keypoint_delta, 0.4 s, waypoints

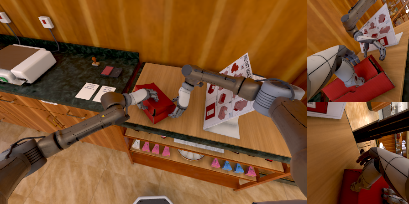R 117 657 491, -50 85 18, -5 18 -98, 74, tips 11 5 135, 25 96 135, 6 96 135, -11 97 131. L -13 600 482, 41 87 27, -73 49 -48, 51, tips 13 -17 134, 25 -84 135, 6 -85 135, -11 -84 131. Base. Head -2 50. Camera 722, 0 77 64, 100 0 0

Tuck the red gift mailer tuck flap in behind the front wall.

R499500502500500500500500500t500500499i500500500m500500500r500500500 L490506499497498497485513490t500492499i500504500m500502500r500504500 B500500500
